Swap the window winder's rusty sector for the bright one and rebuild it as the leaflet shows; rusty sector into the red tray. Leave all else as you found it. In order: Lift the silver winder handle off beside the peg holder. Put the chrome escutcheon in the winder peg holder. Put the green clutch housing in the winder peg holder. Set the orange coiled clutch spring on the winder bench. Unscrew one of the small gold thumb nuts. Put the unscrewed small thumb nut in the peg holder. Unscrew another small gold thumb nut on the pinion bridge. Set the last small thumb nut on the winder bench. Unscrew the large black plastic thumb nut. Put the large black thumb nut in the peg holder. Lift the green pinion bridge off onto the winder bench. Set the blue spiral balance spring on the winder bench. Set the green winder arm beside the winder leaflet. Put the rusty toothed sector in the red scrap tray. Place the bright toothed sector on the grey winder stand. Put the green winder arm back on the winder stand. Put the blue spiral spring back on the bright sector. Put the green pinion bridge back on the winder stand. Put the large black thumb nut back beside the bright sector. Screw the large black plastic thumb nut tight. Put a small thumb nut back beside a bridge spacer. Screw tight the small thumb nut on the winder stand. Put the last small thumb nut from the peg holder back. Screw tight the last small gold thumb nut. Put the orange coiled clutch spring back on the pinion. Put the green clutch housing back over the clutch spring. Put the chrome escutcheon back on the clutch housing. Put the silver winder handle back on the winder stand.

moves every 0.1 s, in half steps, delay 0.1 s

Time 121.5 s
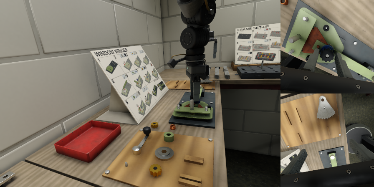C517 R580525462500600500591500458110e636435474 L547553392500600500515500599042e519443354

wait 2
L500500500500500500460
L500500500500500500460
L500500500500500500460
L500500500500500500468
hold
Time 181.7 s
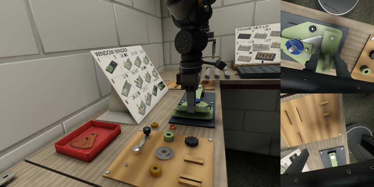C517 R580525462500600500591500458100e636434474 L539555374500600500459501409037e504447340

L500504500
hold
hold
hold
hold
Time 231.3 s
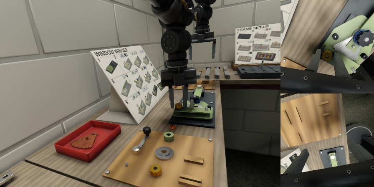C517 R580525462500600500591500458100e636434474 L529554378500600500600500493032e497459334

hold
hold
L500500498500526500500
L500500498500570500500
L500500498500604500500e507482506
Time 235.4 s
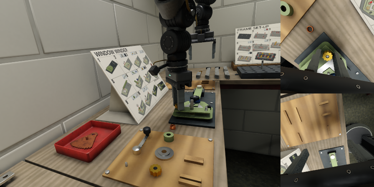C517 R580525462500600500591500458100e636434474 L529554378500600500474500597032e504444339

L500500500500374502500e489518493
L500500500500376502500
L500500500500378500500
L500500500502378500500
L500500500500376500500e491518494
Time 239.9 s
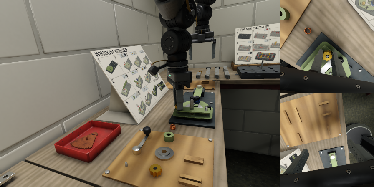C517 R580525462500600500591500458100e636434474 L529554378500600500505500600022e504443339

hold
hold
hold
L500500500500500500510
hold
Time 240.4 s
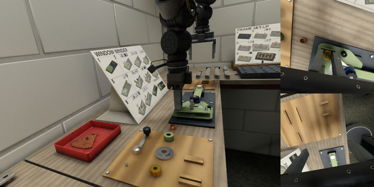C517 R580525462500600500591500458100e636434474 L528554378500600500538500593022e505443339

hold
hold
L500500500500474500500
L500500498500428500500
L500500500500390500500
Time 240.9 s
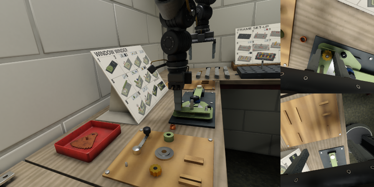C517 R580525462500600500591500458100e636434474 L529555378500600500526500597032e505443339

L498500500500378500500
L498500500500378500500e491516494
L500500500500376500500
L502500498500376500500
L500500498500376500500
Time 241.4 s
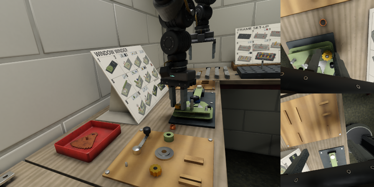C517 R580525462500600500591500458100e636434474 L528555378500600500427500568032e501448337

L498500500500378500500
L500500500500376500500
L500500500500378500500e495516497
L502500500500376500500
L500498500500376502500
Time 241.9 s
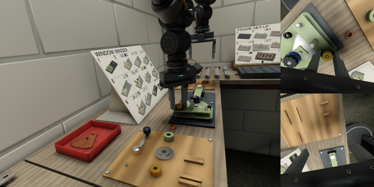C517 R580525462500600500591500458100e636434474 L528555378500600500406500466032e498454335

L500500500500376500500
L500500500500376500500
L500500498500376500500e497514497
L500500498498378500500
L500500500500376500500e500502500
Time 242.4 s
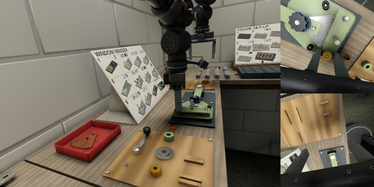C517 R580525462500600500591500458100e636434474 L528555378500600500488500401032e497459334

L500500500500378500500e500496500
L500500500500378500500
L500500500500404500500
L500500500500448500500
hold
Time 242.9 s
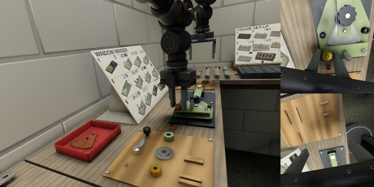C517 R580525462500600500591500458100e636434474 L528555378500600500575500434032e496461333

hold
hold
L500500498500500500468
hold
L500500500
hold
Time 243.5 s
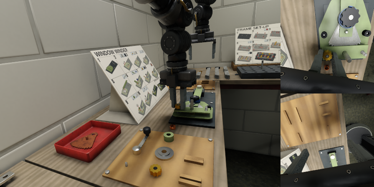C517 R580525462500600500591500458100e636434474 L528555378500600500577500436023e496461333

hold
hold
L502500500500526500500
L502500500500568500500e505484505
L502500500500602500500
L502500500500612500500
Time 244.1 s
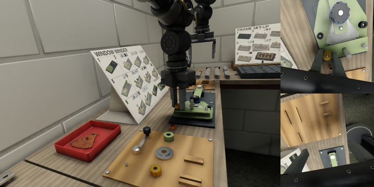C517 R580525462500600500591500458100e636434474 L528555378500600500553500415022e496460333

L502500500500614500500
L502500498500614500500e509474506
L502500498500616500500
L502500498500616500500
L502500498500614500500
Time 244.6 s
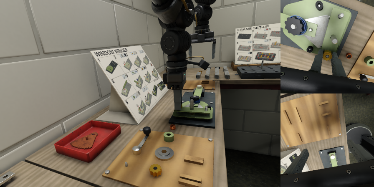C517 R580525462500600500591500458100e636434474 L528555378500600500455500411022e498454335

L500500498500614500500
L500500498500616500500e509480506
L500500498500614500500
L500500498500616500500
L500500498500614500500e512480509
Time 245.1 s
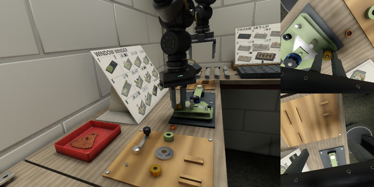C517 R580525462500600500591500458100e636434474 L528555378500600500400500491022e500450336

L500500498500616500500
L500500498500616500500
L500500498500616500500e513478507
L500500498500616500500
L500500498500598500500
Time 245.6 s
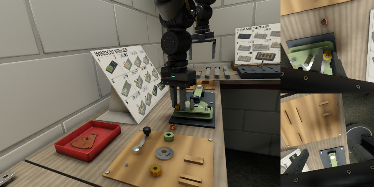C517 R580525462500600500591500458100e636434474 L529555378500600500442500581022e503445338

L500500498500570500500e500500500
L498500498500550500500e491510494
L498500498500542500500
L498500498500540500500
L498500498500540500500
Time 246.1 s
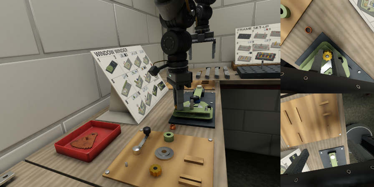C517 R580525462500600500591500458100e636434474 L529555378500600500494500600022e504444339

L498500500500542500500
L498500500500542500500
L498500500500534500500
hold
hold
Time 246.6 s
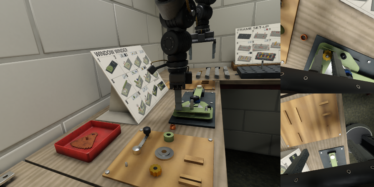C517 R580525462500600500591500458100e636434474 L529555378500600500526500597022e505443339

hold
L500500500500502500511
hold
hold
hold
L500498500
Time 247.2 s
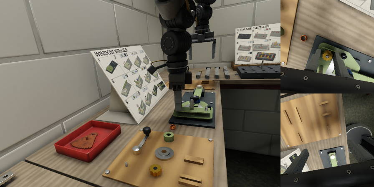C517 R580525462500600500591500458100e636434474 L528555378500600500527500596033e505443339

hold
hold
hold
L500482498
L500458498500498500500
L496434489500486500500
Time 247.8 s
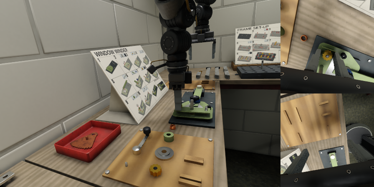C517 R580525462500600500591500458100e636434474 L528554378500600500527500596033e505442339

L487426475500470500500
L478450450500442500500
L468488431500418500500e465490437
L464516422498408500500e459510437
L464524422498406500500e457518435
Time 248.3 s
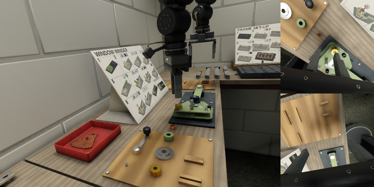C517 R580525462500600500591500458100e636434474 L525541369500600500489499599033e501433327

L466524423500404500500e449540425
L466522423500404500500e449544417
L465524420500404500500
L465524420500404500500e460546411
L465524420498406500500e467546409
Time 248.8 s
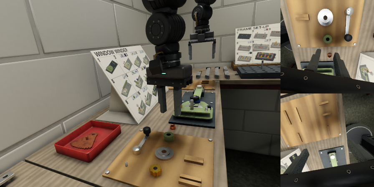C517 R580525462500600500591500458100e636434474 L516547349500600500418500557033e489441307

L464524422498406500500e475540408
L464524422500404502500e479546401
L466522425500406502500
L468522425500410500500
L469522429500416500500
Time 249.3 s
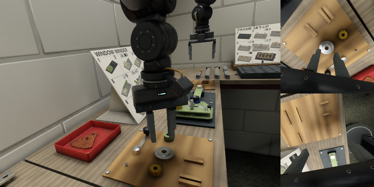C517 R580525462500600500591500458100e636434474 L507553329500600500403500476033e483453282

L477516448500434500500
L485510466498456500500
L493504484498478500500
hold
L500500500
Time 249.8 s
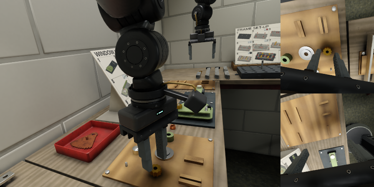C517 R580525462500600500591500458100e636434474 L502557317501600500427501431033e484457267

hold
hold
L500514500
L500528500500502502500e495532497
L500532500
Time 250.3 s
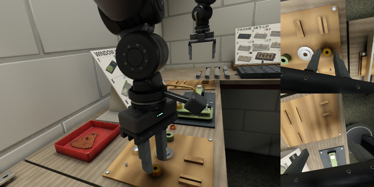C517 R580525462500600500591500458100e636434474 L502559316500600500427500432033e484458267

L500528500
L500516502
hold
hold
hold
hold
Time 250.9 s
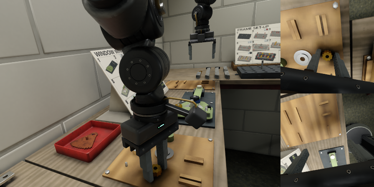C517 R580525462500600500591500458100e636434474 L502563317500600500427499432033e483464268

L500500500500500500467
hold
hold
hold
hold
L507484506500490500500
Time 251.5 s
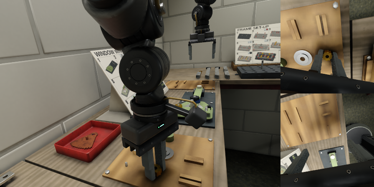C517 R580525462500600500591500458100e636434474 L502563317500600500427499432022e483464268

L516468518500476500500
L538462541500450500500
L556468562500424500500
L568474573500408500500e500476611
L571478575500404500500e506476618
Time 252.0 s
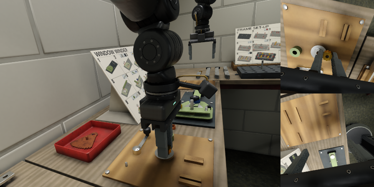C517 R580525462500600500591500458100e636434474 L510556326499600500461500408022e482460278

L571480575500402500500e514480620
L572480573500400500500e521482615
L571480575502398500500e531478616
L571480575502400500500e539478611
L571478575500400498500e545480602
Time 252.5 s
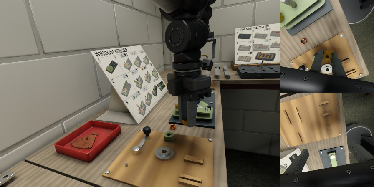C517 R580525462500600500591500458100e636434474 L528551346499600500546501411022e486454309

L572480573500402498500e546482594
L569480575500402500500e551486591
L566484570500406500500e555490584
L553494555500424500500e547498566
L538506539502446500500
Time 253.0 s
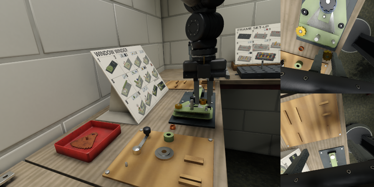C517 R580525462500600500591500458100e636434474 L546546365500600499597500475022e499450334

L518514520502472500500
L505514505
L498512498
L498510498
L500506500
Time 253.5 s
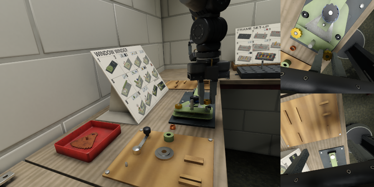C517 R580525462500600500591500458100e636434474 L549549369500600500600500493022e503453341

hold
hold
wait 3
L500502500
L498506500
L498506500
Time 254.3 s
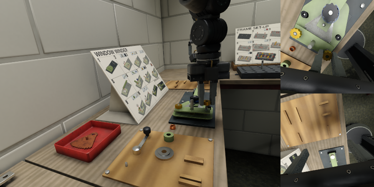C517 R580525462500600500591500458100e636434474 L549550369499600500600501492022e503453341

L500506498
L500506498
L500508498
L500510500
L500510500
